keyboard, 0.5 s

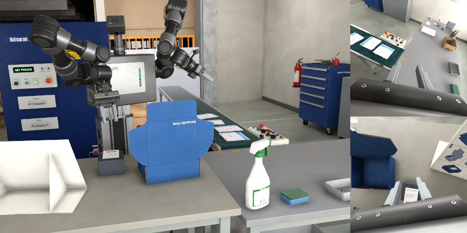R -292 312 1296, 17 94 -29, -86 0 -51, 40. L 169 186 1614, 74 57 36, 43 0 -90, 40. Base. Camera 626, -1 23 97, 100 3 0

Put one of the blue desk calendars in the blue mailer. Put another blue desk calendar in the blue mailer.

R> d1 L> r1 B -149 -19 15.2
